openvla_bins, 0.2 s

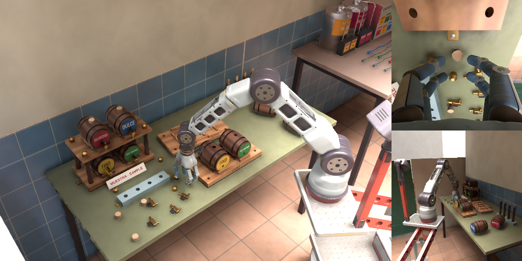R -44 206 1773, -5 78 62, 65 50 -58, 38, tips 18 -27 147, 18 27 147, -18 27 146, -18 -27 147. Base. Camera 1329, 0 -78 -63

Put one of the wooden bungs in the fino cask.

128 129 129 125 130 130 77 128 128 128 128 128 128 128 128 128 128 128 128 128 128 128
